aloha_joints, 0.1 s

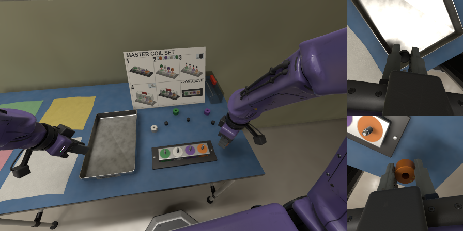R joints 167 -5 -7 136 22 -37 -41, 360 -275 104, 0 0 -100, 57 -82 0, 32. L joints 170 -15 -14 133 66 -49 -83, 415 246 154, 22 -22 -95, -71 -71 0, 18. Torso joints 741. Base. Head -12 50. Camera 126 -16 602, 63 -13 -77, -21 -98 0
[2.961, -0.270, -0.242, 2.321, 1.143, -0.852, -1.446, 0.19, 2.911, -0.089, -0.124, 2.375, 0.382, -0.646, -0.723, 0.34, 0.741, 0.000, 0.000, 0.000, -0.211, 0.873]

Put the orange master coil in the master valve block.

[2.961, -0.270, -0.241, 2.320, 1.144, -0.853, -1.446, 0.00, 2.936, -0.131, -0.071, 2.358, 0.431, -0.697, -0.632, 0.23, 0.741, 0.000, 0.000, 0.000, -0.211, 0.873]
